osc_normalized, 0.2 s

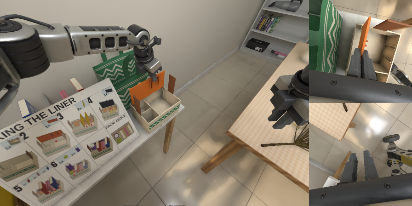R 307 -340 270, -1 -17 -98, -100 5 0, 15. L 582 4 201, 20 -24 -95, -76 -65 0, 3. Base. Head 0 50. Camera 117 0 577, 64 0 -77, 0 -100 0

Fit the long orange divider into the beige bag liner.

[0.000, 0.000, 0.000, 0.000, 0.000, 0.000, 0.74, 0.000, 0.000, -0.027, 0.000, 0.000, 0.000, 1.00, 0.000, 0.000, 0.000, 0.000, 0.000]
